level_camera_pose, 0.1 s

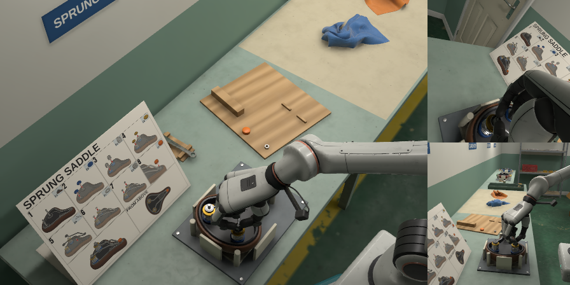R 55 1138 659, -4 100 0, -100 -4 -1, 0, tips 22 52 154, 28 81 156, 9 63 106, -13 58 95, -30 57 85. Base. Camera 1256, 0 77 63, 100 1 0
R514785415496600500400496499000t500500500i500500500m500500500r500500500l500500500 B500500500

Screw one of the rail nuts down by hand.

Rt504500500i498501500r500500499l501500499
